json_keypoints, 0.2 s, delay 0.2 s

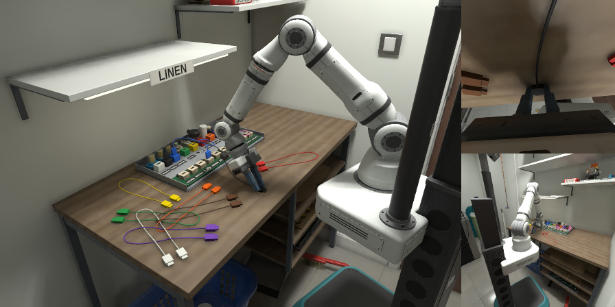R 335 277 16, -56 -15 -82, 25 -97 0, 21. Base. Camera -374 918 651, 71 -53 -47, -61 -79 -4
{"arm": {"points": [402.4, 295.0, 114.4, 330.3, 296.8, 16.4, 340.7, 257.2, 16.5]}, "base": [0.0, 0.0, 0.000]}

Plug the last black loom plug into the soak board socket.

{"arm": {"points": [399.0, 292.3, 140.0, 332.8, 286.5, 39.6, 337.9, 267.2, 39.4]}}
